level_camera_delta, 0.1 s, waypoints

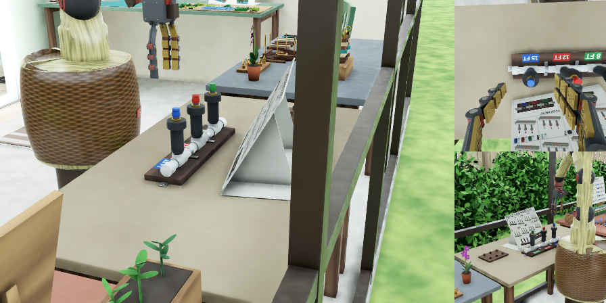R -170 340 1390, 0 100 0, 34 0 94, 86. Base. Camera 633, 0 38 92, 100 1 0

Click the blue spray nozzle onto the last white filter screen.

R494495502500501501546 B500500500
